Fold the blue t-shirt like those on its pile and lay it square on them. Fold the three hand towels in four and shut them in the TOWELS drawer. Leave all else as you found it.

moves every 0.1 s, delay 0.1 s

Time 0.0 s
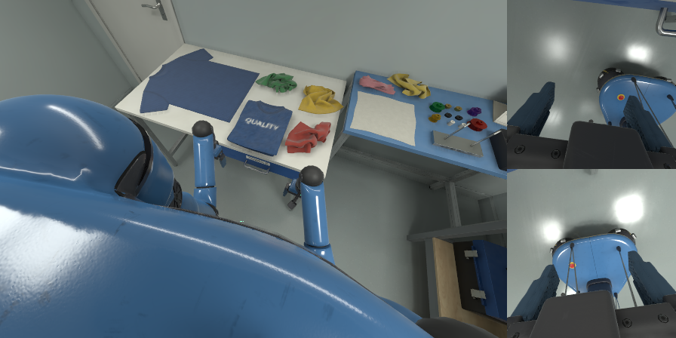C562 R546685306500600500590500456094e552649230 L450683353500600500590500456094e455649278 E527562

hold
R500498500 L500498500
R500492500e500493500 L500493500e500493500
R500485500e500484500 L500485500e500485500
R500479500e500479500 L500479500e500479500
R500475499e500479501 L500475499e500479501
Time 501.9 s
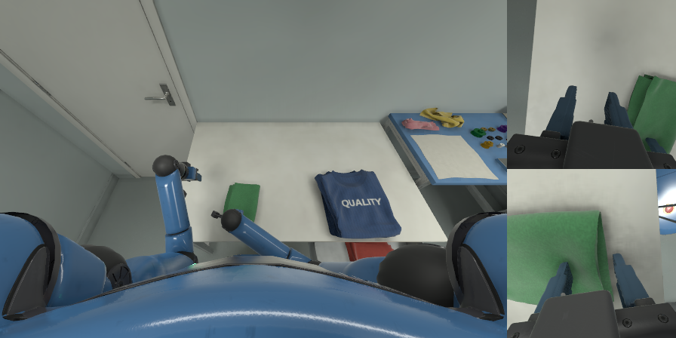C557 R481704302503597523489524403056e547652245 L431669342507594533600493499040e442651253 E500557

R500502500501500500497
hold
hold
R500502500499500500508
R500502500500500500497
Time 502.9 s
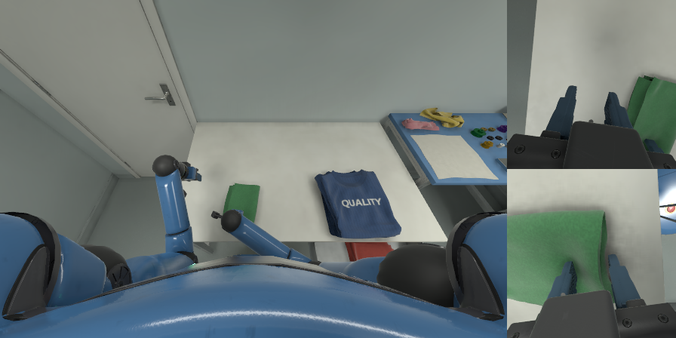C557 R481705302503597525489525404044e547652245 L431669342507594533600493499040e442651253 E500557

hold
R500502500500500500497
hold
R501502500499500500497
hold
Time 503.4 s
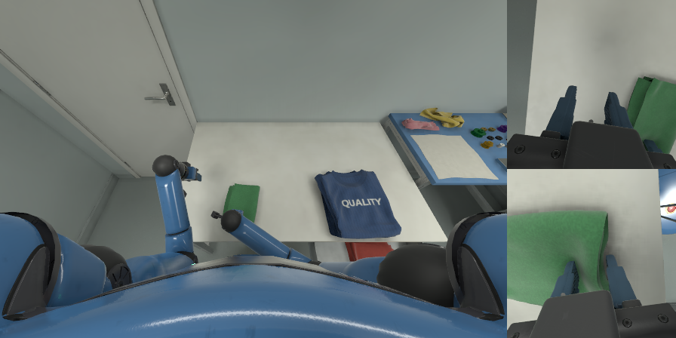C557 R481705302503597525489525404036e547652245 L431669342507594533600493499040e442651253 E500557

R500503499500500500497
hold
R501502499499500500497
hold
R501503499499500500497
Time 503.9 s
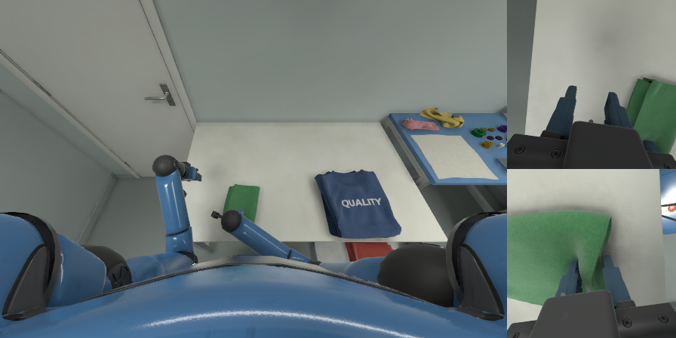C557 R481705302502597525489525404031e547652245 L431669342507594533600493499040e442651253 E500557

hold
R501503499499500500497
hold
R501502499499500499497
hold
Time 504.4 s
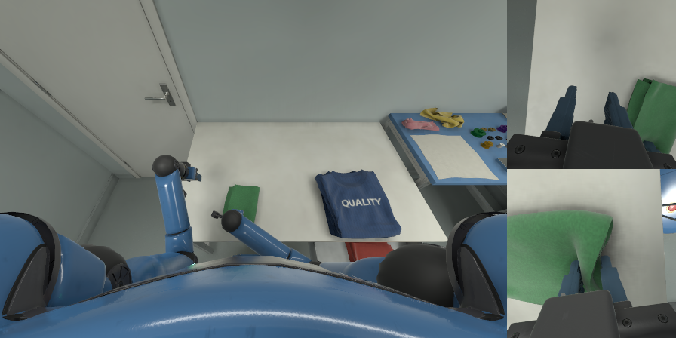C557 R481705303502597525489525404024e547652245 L431669342507594533600493499040e442651253 E500557

R501503498499500500497
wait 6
R501503499
hold
hold
R501503499498500500492
hold
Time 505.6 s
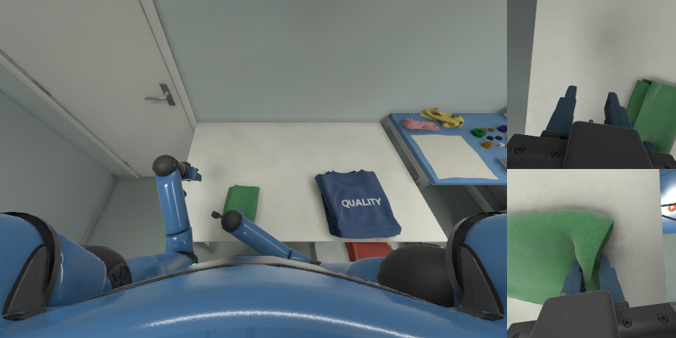C557 R481705303502597525489525404022e547652245 L431669342507594533600493499040e442651253 E500557

hold
hold
R501504499499500499492
R501504499
hold
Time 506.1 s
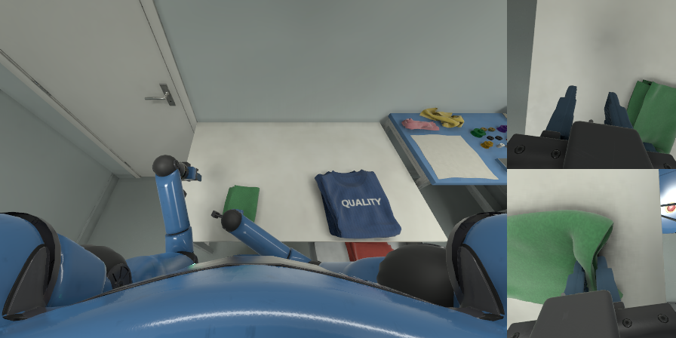C557 R481705303502597525489525404016e547652245 L431669342507594533600493499040e442651253 E500557

hold
R501504499499500500493
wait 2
R501500501
R501495502500500500500
R501489503
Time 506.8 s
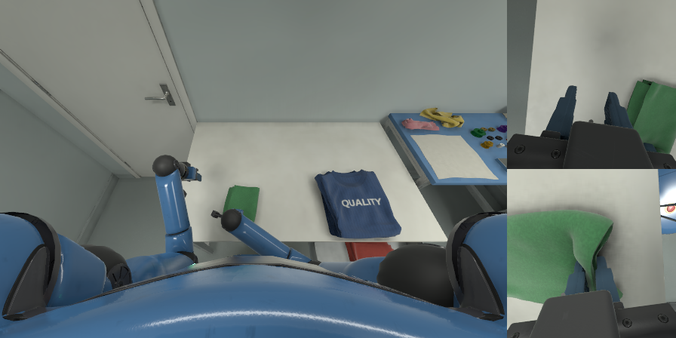C557 R481704303502597524489524404015e547652245 L431669342507594533600493499040e442651253 E500557

R501484505501500499492
R501479507503500499500
R502476509504500499500
R502474511505501499500
R502473512506501499500
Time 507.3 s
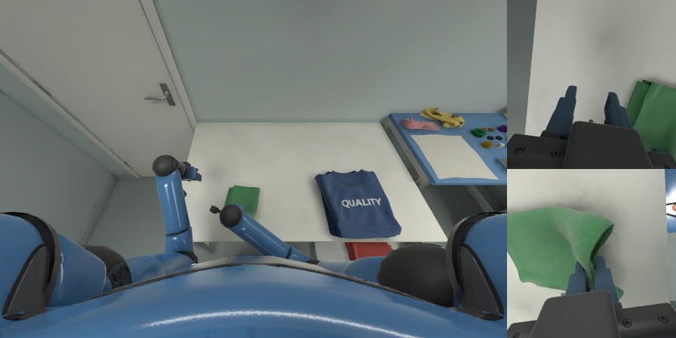C557 R482693306503596528489529405013e546652246 L431669342507594533600493499040e442651253 E500557

R502476511507500499500
R502479511507500499500
R501482510506500499500
R501486508505500499500
R501490506
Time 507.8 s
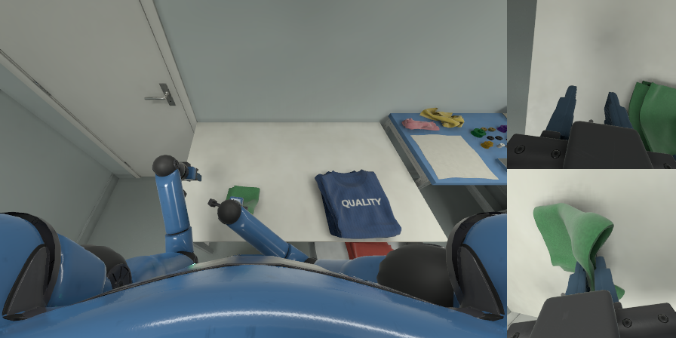C557 R483682312505592538490539408013e544651247 L431669342507594533600493499040e442651253 E500557

R501493504503500500500
R500496503
hold
R500499500
hold
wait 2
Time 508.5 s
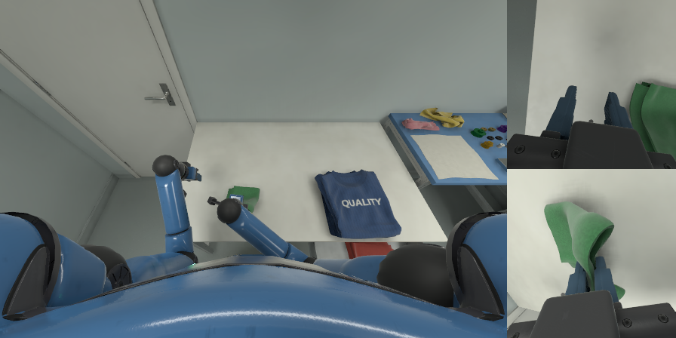C557 R483679313505591541490541410013e543651248 L431669342507594533600493499040e442651253 E500557

R501497502502499500500
R502493505503498500500
R502490506503498500500
R502489507504498500500
R502488508505498499500
R503487509505497499500
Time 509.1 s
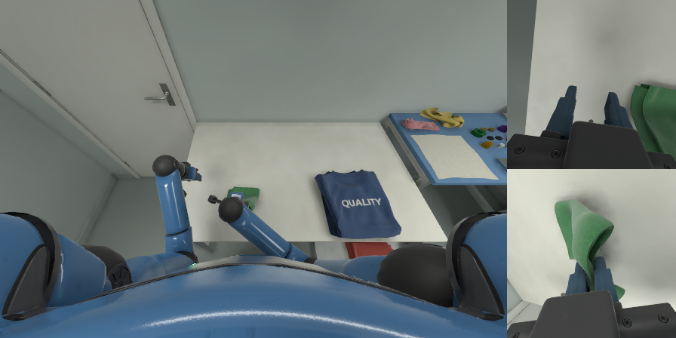C557 R484675316503589545492545411013e544651248 L431669342507594533600493499040e442651253 E500557

R504484511505496500500
R506482512506496500500
R507480513507496500500
R507478515508495499500
R508476517509495499500
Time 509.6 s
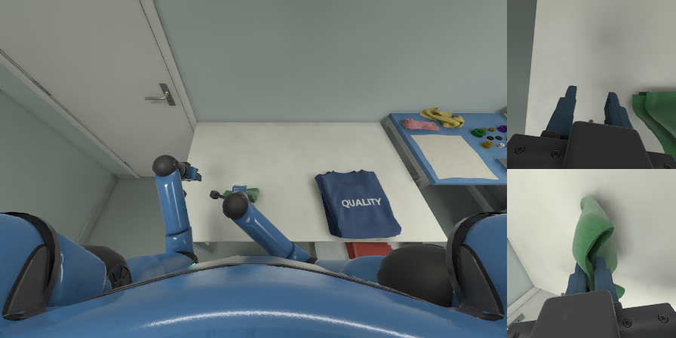C557 R486666322500584554498554416013e544651248 L431669342507594533600493499040e442651253 E500557

R509475517509494500500
R511474517509493500500
R512474518510493500500
R513474518509493501500
R514475517509492502500
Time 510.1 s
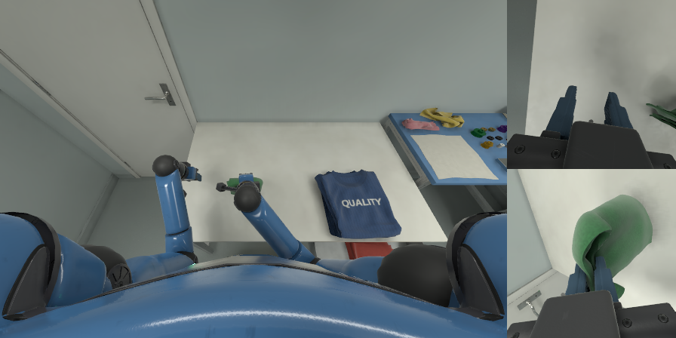C557 R491653332493575566508567426013e546652248 L431669342507594533600493499040e442651253 E500557

R514476516509492502500
R515477516508492502500
R515478515507493502500
R515480513507494501500
R514483511507494501500
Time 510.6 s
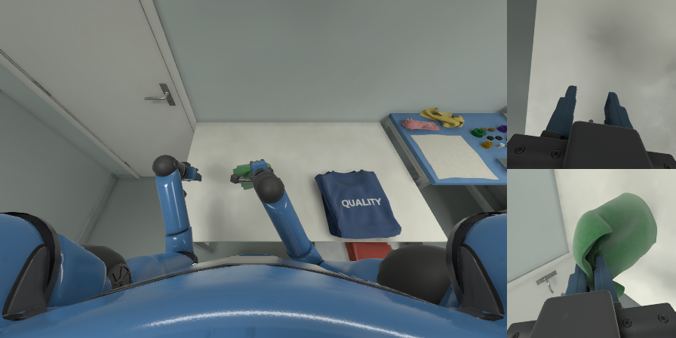C557 R499640341480564574515577438013e549652247 L431669342507594533600493499040e442651253 E500557

R513485510506494501500
R511487509505495501500
R510489507504496501500
R509491506504497501500
R507492505503497501500
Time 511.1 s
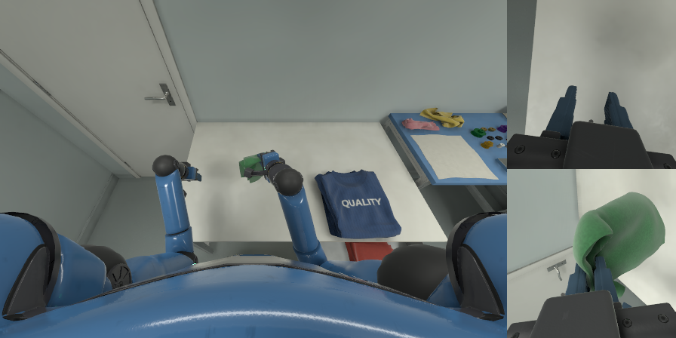C557 R506632346471556577520583447013e550652247 L431669342507594533600493499040e442651253 E500557

R506493504503498501500
R506494504503498501500
R504496502
hold
hold
